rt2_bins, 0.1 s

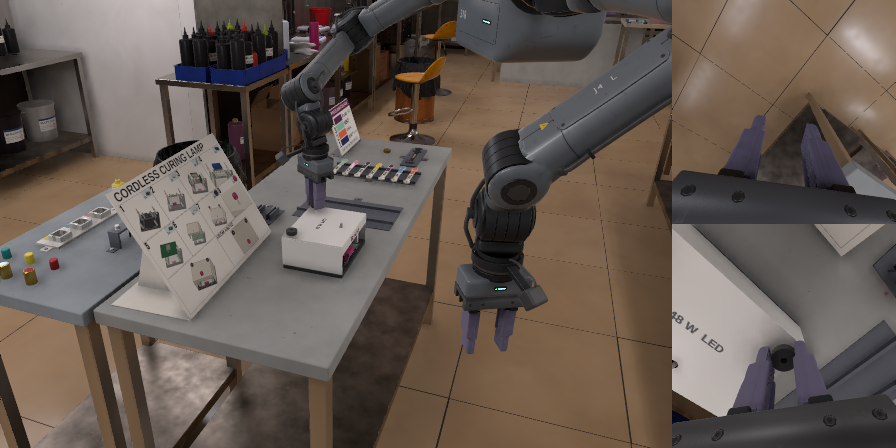R 391 -199 105, 0 0 -100, 47 -88 0, 24. L 199 477 167, 0 0 -100, 100 0 0, 40. Base. Camera 503 1125 693, -11 -89 -44, -99 12 0

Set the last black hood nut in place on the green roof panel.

0 128 128 128 128 129 83 208 128 128 128 128 128 128 147 128 128 128
